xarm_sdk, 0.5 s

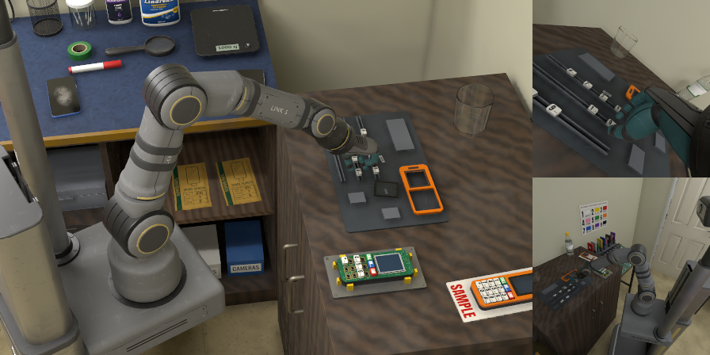R 542 -19 33, 7 16 -98, 91 -41 0, 8, tips 13 25 105, 13 53 105, 6 37 62. Base. Camera -300 -1044 1305, 37 61 -70, 85 -53 -1
arm.set_servo_cartesian([542.3, -19.1, 33.1, 180.0, -10.0, 65.6])
arm.set_gripper_position(81)
arm.move_thumb(12.8, 24.9, 104.8)
arm.move_index(12.7, 53.3, 105.3)
arm.move_middle(5.5, 37.0, 62.0)
base.move(0.0, 0.0, 0.0)

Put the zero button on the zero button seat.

arm.set_servo_cartesian([542.6, -17.5, 21.3, 180.0, -10.0, 65.6])
arm.set_gripper_position(82)
arm.move_thumb(13.0, 24.7, 104.8)
arm.move_index(12.6, 53.0, 105.3)
arm.move_middle(5.5, 36.9, 61.3)
base.move(0.2, 0.1, 0.0)
